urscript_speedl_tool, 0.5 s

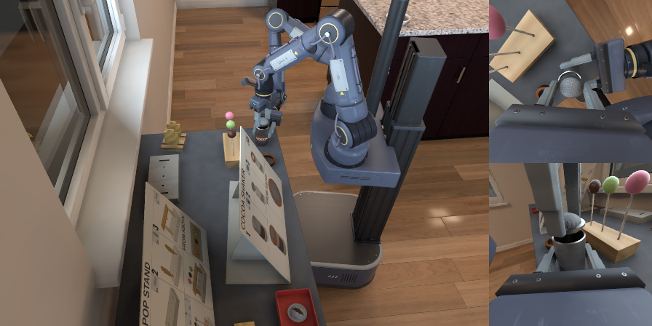R 76 1005 1232, -30 16 -94, -95 0 30, 53. L 76 940 1234, 0 100 0, 65 0 76, 52. Base. Camera 1058, 0 69 72, 100 0 0

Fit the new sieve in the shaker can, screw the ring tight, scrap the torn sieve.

speedl(in_tool([0.000, 0.000, 0.000, 0.00, 0.00, 0.00]), a=5) # right
rq_move(155) # right
speedl(in_tool([0.001, 0.000, 0.029, 0.00, 0.00, 0.00]), a=5) # left
rq_move(145) # left
set_base([0.000, 0.000, 0.000])
